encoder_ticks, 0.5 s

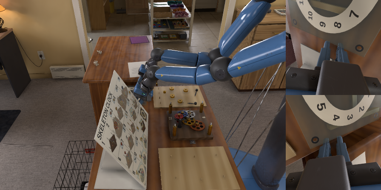R joints 9 20 76 1 -70 -95, 655 -301 22, 45 -5 -89, 89 -6 46, 17. L joints -31 45 33 -16 -56 -56, 684 -91 21, 45 -1 -89, -89 6 -45, 17. Torso joints 684. Base. Camera 644 834 752, 0 -81 -58, -100 2 -2
2150,2279,2917,2063,1257,966,17,1694,2564,2426,1869,1413,1406,17,684,0,0,2048

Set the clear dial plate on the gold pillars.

2144,2278,2956,2072,1217,968,17,1688,2541,2513,1886,1357,1389,18,684,0,0,2048
